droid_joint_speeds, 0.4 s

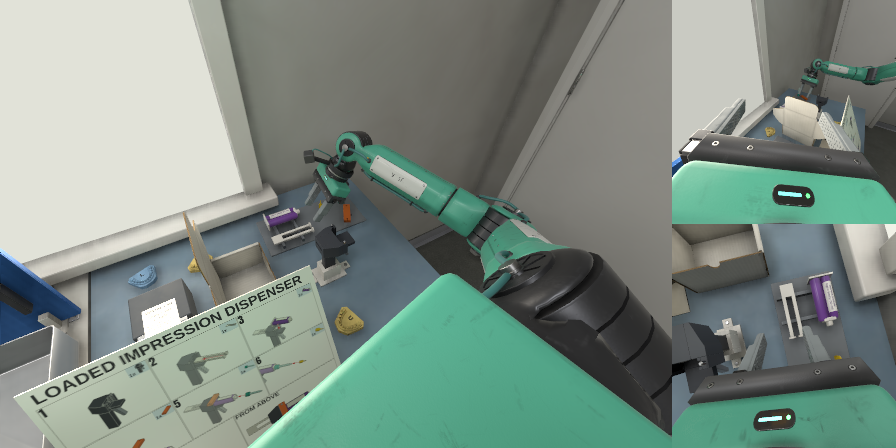R joints 27 51 -21 90 -99 81 -61, 610 -389 124, 21 48 -85, 96 -28 7, 54. L joints 32 49 -11 117 110 -58 137, 554 200 434, 33 -93 -18, -94 -30 -17, 110. Torso joints 707. Base. Head -40 47. Camera 116 -52 698, 52 -44 -73, -64 -77 0

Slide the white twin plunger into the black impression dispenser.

[0.28, -0.19, -0.28, -0.41, -0.16, 0.19, -0.15, 0.51, 0.00, 0.00, 0.00, 0.01, 0.00, 0.00, 0.00, 0.00, 0.000, 0.000, 0.000, 0.000, 0.00, 0.00]
